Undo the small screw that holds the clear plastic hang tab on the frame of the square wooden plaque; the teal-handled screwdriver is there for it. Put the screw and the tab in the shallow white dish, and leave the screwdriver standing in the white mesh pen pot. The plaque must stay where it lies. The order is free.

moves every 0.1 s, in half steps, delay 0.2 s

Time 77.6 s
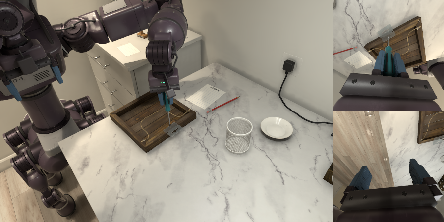C541 R407589379500600499582500558094e348581331 L484637415500600500400500499022e493586501

L500506500500492500500
L500506500500452500500
L500504500500410500500
L500504500498392500500
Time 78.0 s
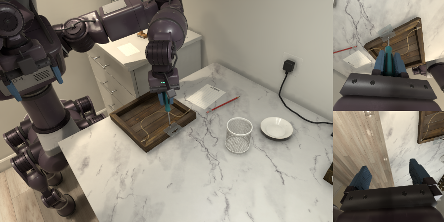C541 R407589379500600499582500558094e348582331 L484637415500600500400500492022e494586501

L500504500498388500500
L500504500500386500500
L500504500500386500500e500496498
L500504500500386500500
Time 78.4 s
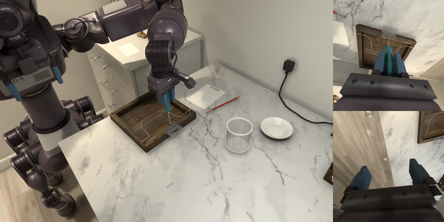C541 R407589379500600499582500558094e348582331 L484637415500600500435500424022e494586502

L500504500500386500500
L500504500500386502500
L500504500500386502500
L500504500500386500500e500496500
